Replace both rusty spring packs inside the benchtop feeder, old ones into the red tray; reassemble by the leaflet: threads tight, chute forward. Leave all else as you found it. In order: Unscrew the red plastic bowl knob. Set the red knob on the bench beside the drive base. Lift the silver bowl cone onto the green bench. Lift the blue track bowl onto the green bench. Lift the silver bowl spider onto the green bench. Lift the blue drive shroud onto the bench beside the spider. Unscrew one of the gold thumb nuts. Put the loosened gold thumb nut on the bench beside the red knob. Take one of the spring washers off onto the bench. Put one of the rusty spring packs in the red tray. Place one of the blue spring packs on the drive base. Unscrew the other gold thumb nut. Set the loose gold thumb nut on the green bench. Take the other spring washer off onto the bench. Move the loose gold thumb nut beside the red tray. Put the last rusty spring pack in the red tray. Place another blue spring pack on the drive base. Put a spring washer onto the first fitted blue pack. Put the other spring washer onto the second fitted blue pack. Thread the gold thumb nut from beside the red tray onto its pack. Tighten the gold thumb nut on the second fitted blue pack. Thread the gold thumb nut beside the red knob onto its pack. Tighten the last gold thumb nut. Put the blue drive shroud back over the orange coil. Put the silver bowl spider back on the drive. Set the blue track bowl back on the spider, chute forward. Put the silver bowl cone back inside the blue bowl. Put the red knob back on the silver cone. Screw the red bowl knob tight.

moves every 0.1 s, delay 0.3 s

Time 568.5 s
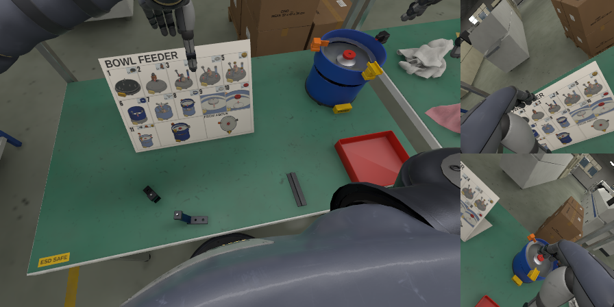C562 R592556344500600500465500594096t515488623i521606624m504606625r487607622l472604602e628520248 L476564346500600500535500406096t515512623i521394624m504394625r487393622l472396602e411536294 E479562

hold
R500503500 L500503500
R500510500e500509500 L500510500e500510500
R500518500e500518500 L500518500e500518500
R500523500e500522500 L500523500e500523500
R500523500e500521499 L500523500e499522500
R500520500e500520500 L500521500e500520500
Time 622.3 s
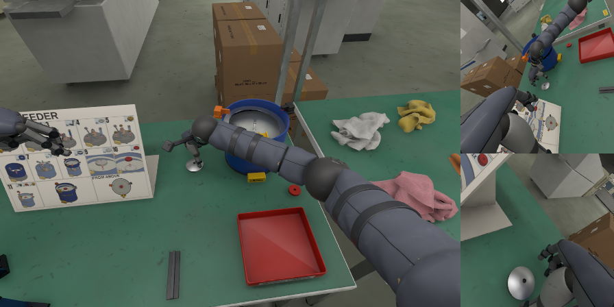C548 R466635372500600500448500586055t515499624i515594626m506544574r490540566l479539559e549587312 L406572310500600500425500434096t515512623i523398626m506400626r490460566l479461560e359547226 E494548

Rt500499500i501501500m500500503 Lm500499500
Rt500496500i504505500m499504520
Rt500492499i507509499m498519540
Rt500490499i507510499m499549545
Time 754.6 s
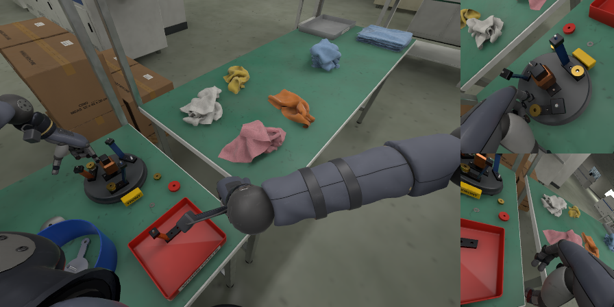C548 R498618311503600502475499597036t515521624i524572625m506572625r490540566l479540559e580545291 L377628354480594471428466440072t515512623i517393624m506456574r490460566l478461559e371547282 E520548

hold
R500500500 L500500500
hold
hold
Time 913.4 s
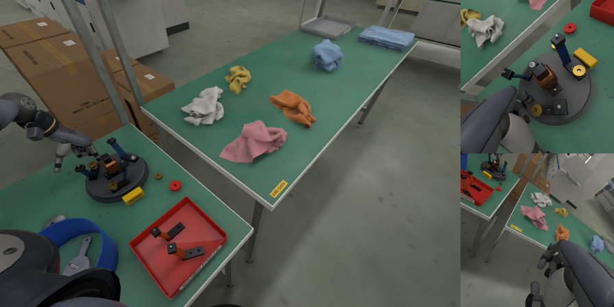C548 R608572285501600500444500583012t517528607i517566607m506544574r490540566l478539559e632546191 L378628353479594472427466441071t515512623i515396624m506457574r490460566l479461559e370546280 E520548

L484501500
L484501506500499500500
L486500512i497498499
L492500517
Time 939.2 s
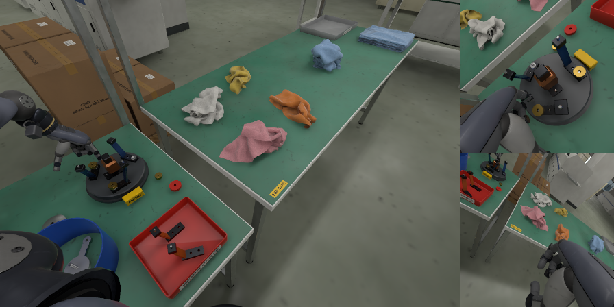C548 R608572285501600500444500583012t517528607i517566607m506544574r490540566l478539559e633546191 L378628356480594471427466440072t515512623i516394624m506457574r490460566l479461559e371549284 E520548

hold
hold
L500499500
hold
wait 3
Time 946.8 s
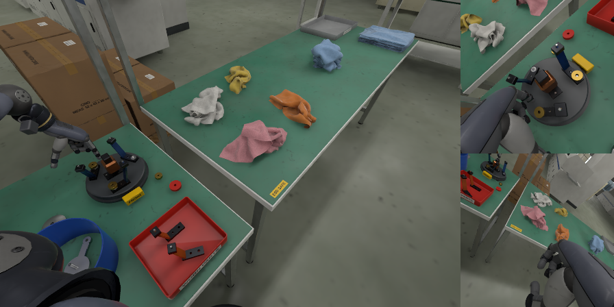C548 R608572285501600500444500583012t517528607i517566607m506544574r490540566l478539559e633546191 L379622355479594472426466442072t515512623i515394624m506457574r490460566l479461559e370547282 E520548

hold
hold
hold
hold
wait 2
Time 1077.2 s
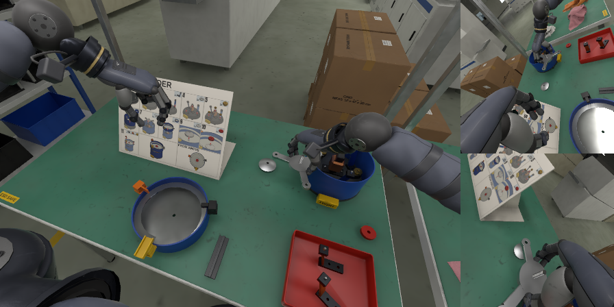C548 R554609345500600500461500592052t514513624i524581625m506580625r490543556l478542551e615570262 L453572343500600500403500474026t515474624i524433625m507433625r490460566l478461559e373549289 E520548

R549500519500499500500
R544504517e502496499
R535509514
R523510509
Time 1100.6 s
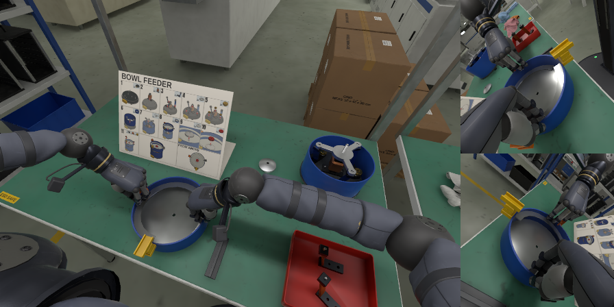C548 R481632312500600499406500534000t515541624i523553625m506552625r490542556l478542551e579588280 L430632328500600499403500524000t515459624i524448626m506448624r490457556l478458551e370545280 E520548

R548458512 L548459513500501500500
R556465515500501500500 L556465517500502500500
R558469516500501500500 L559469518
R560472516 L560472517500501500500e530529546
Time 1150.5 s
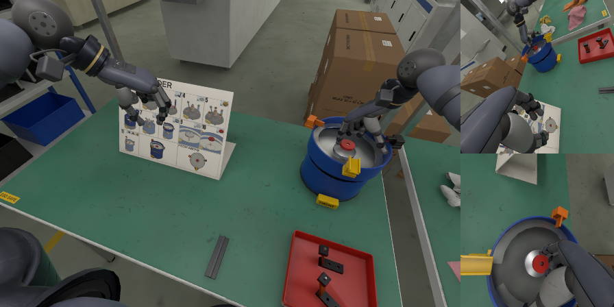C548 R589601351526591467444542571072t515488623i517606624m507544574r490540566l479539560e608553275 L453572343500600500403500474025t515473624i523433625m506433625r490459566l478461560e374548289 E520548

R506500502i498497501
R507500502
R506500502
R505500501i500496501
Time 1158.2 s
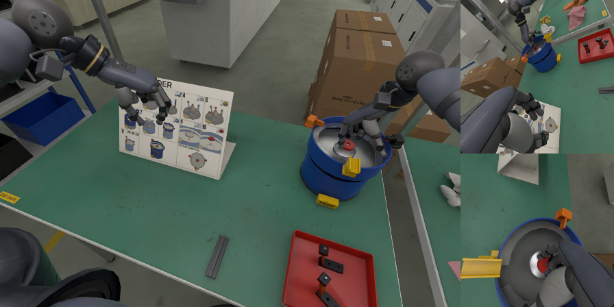C548 R587601348526591467444542572066t515488623i518594627m507544574r490540566l479539560e609553273 L453572343500600500403500474025t515473624i523433625m506433625r490459566l478461560e374548289 E520548

R501501498500501500500
Ri495499499
hold
hold
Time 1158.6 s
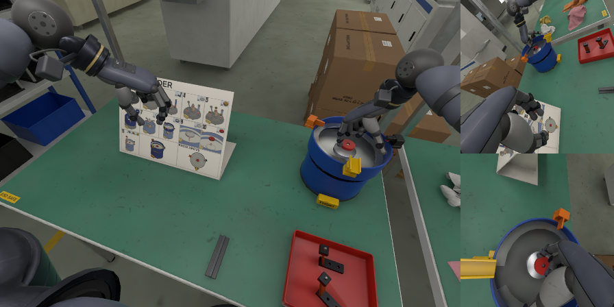C548 R587601349526591467444542571068t515488623i517598626m507544574r490540566l479539560e609553274 L453572343500600500403500474025t515473624i523433625m506433625r490459566l478461560e374548289 E520548

Ri496497500
hold
Ri497496501
Ri497495501
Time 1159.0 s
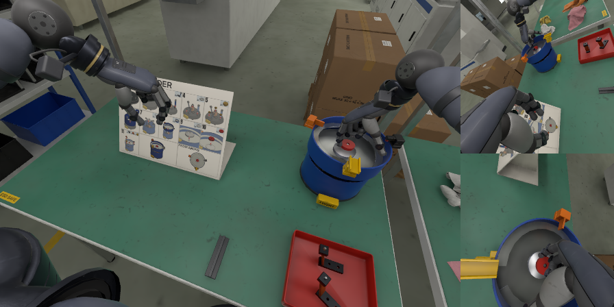C548 R587601349526591466444542571069t515488623i516599625m507544574r490540566l479539560e609554274 L453572343500600500403500474025t515473624i523433625m506433625r490459566l478461560e374548289 E520548

Ri497494501
R503500500500501499500i497493501
R501499499501501498500
R500496500
R501489501i498493501
R503484505
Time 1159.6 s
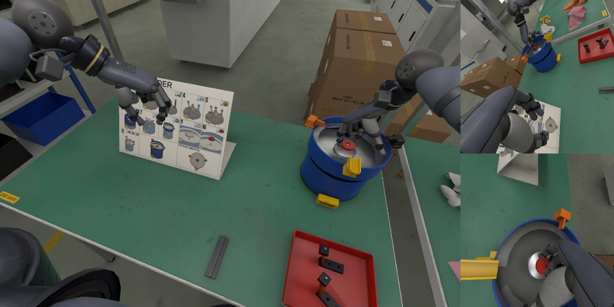C548 R586600349526591467444542571068t515488623i515598625m507544574r490540566l479539560e609553273 L453572343500600500403500474025t515473624i523433625m506433625r490459566l478461560e374548289 E520548

R507487512i500498501
R507493517i502510498
R504498512i502513498
Ri502511497
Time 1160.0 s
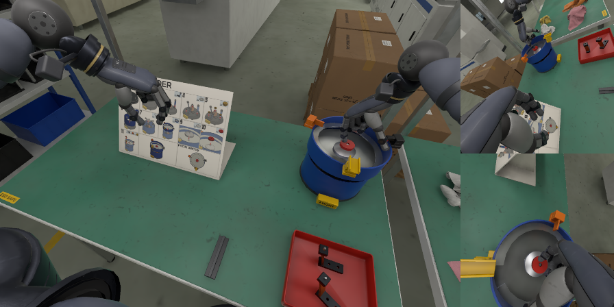C548 R588595352527591467445542572065t515488623i513592626m507544574r490540566l479539560e607551276 L453571343500600500403500474025t515473624i523433625m506433625r490459566l478461560e373548289 E520548

hold
R501499499
hold
hold
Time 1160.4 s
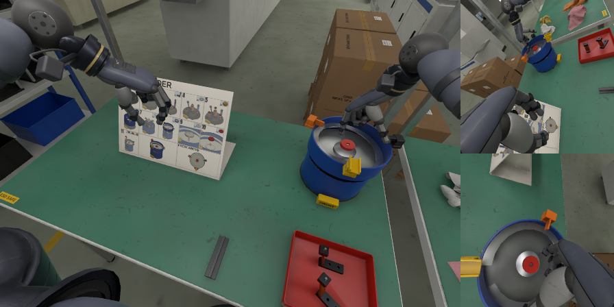C548 R589595354527590467445543572072t515488623i515605624m507544574r490540566l479539560e604550278 L453572343500600500403500474025t515473624i523433625m506433625r490459566l478461560e373548289 E520548

hold
hold
hold
hold
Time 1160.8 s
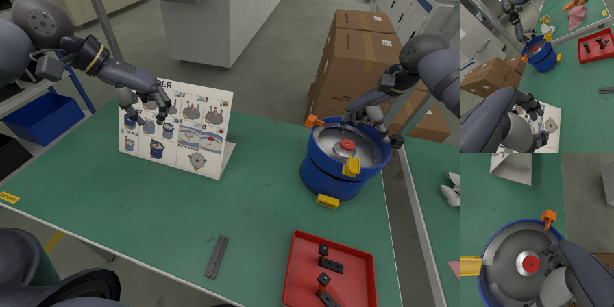C548 R589595354527591467445543572072t515488623i515606623m507544574r490540566l479539560e604550278 L453572343500600500403500474025t515473624i523433625m506433625r490459566l478461560e373548289 E520548

hold
hold
hold
R500500500
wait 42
R501487496 Lt500504500i500496500m500496500
R503473490501500501500 Li500495500m500495500
R506466478503501503500 Lt500512500i500487500m500487500
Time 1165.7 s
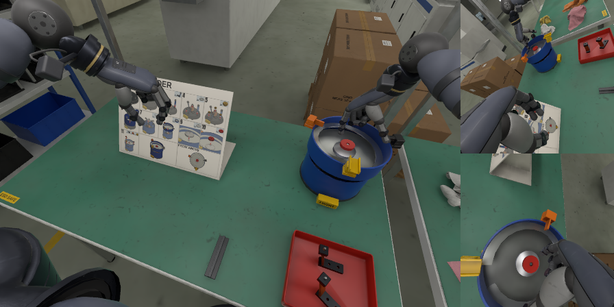C548 R589595355527591467445542572072t515488623i515606623m507544574r490540566l479539560e604550278 L453572343500600500403500474025t515473624i523433625m506433625r490459566l478461560e373548289 E520548

R510467465505501504500e535492466 Lt500504500i500496500m500496500
R513470456506501505500e540493455 Lt500510500i500491500m500491500
R514476451506501506500e538499451 Lt500503500i500498500m500498500
R515482449506501506500 Lt500511500i500490500m500490500
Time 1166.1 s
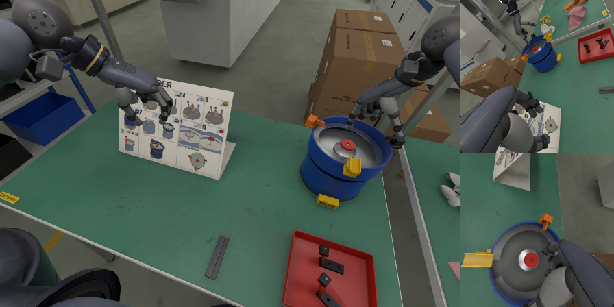C548 R591582346524593471445538574072t515488623i515606623m507544574r490540566l479539560e614546269 L453572343500600500403500474044t515482624i523424625m506423625r490459566l478461560e374548289 E520548

R515486449507501506500 Lt500516500i500484500m500484500
R515490448507501506500 Lt500523499i500477500m500477500
R515492446506501507500 Lt500520499m500480500
R515494446506501507500 Li500490499
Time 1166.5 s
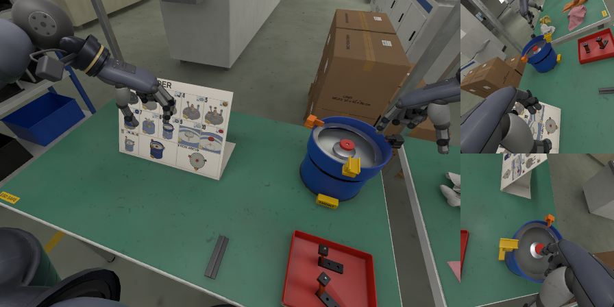C548 R597574325516597481443525578072t515488623i515606623m507544574r490540566l479539560e628547246 L453572343500600500403500474063t515492625i523414625m506414626r490459566l478461560e373548289 E520548

R515495447507501507500 Li500496499
R514497449507501506500
R513499453506501505500
R510502463505501504500
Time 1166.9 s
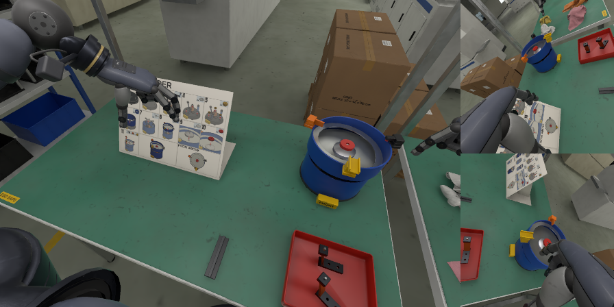C548 R603571303507599492443511581072t515488623i515606623m507544574r490540566l479539560e635549218 L453572343500600500403500474096t515511623i524395625m506394626r490459566l478461560e373548289 E520548

R507503474503501504500
R504502487
R502501497500500501500
hold
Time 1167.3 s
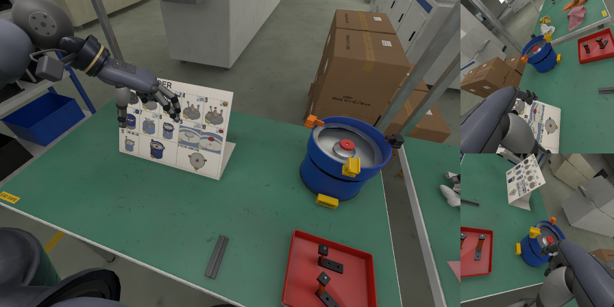C548 R607572287501600500444501583072t515488623i515606623m507544574r490540566l479539560e633547195 L453572343500600500403500474096t515512623i524394624m506394626r490459566l478461560e373548290 E520548

hold
hold
hold
hold
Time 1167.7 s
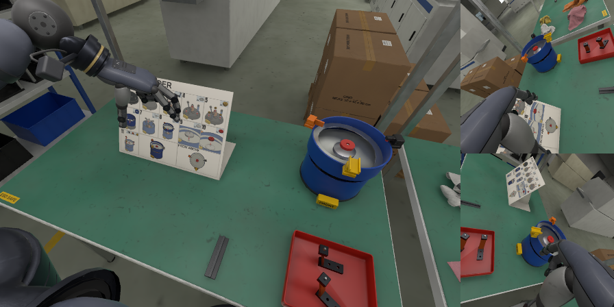C548 R607572286500600500444500583072t515488623i515606623m507544574r490540566l479539560e633547193 L453572343500600500403500474096t515512623i524394624m506394626r490459566l478461560e373548289 E520548

hold
hold
hold
hold
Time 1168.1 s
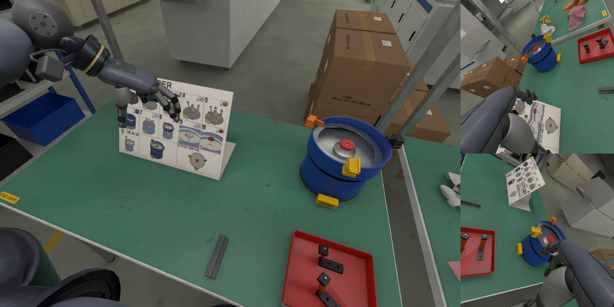C548 R607572286500600500444500583072t515488623i515606623m507544574r490540566l479539560e633547193 L453572343500600500403500474096t515512623i524394624m506394626r490459566l478461560e373548289 E520548

hold
hold
hold
hold
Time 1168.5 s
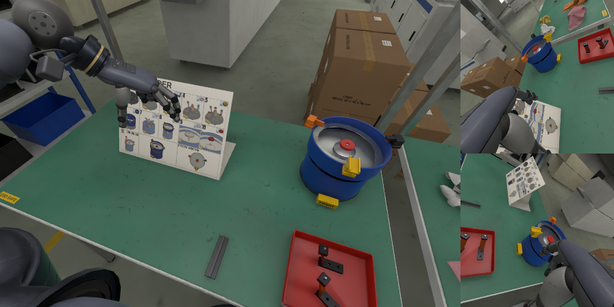C548 R607572286500600500444500583072t515488623i515606623m507544574r490540566l479539560e633547193 L453572343500600500403500474096t515512623i524394624m506394626r490459566l478461560e373548289 E520548

hold
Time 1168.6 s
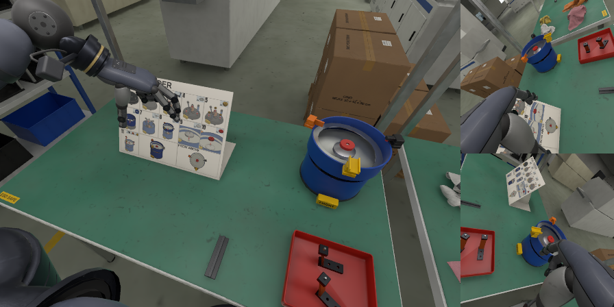C548 R607572286500600500444500583072t515488623i515606623m507544574r490540566l479539560e633547193 L453572343500600500403500474096t515512623i524394624m506394626r490459566l478461560e373548289 E520548

hold
hold
hold
hold
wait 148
done
